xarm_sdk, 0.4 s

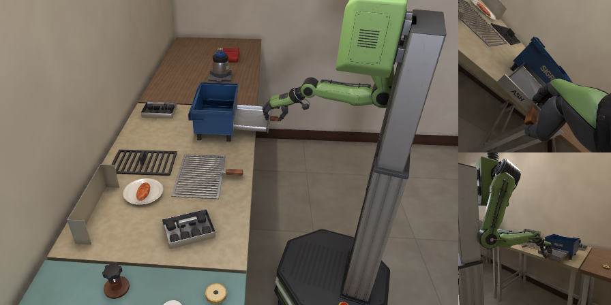R 386 -176 66, 23 -18 -95, 95 23 19, 38, tips 15 21 124, 25 74 125, 7 75 125, -10 43 55. Base. Camera -7 1310 945, 31 -76 -57, -93 -37 -1
arm.set_servo_cartesian([386.3, -176.0, 65.9, 168.8, 13.3, 100.9])
arm.set_gripper_position(337)
arm.move_thumb(14.6, 21.1, 123.8)
arm.move_index(24.8, 73.9, 125.3)
arm.move_middle(7.1, 74.5, 124.7)
arm.move_ring(-10.1, 43.4, 55.5)
base.move(0.0, 0.0, 0.0)

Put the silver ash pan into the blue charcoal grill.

arm.set_servo_cartesian([391.1, -174.1, 67.5, 168.2, 13.2, 100.7])
arm.set_gripper_position(208)
arm.move_thumb(20.9, 63.3, 106.7)
arm.move_index(22.1, 53.2, 119.4)
arm.move_middle(5.5, 51.8, 114.8)
arm.move_ring(-10.1, 43.4, 55.4)
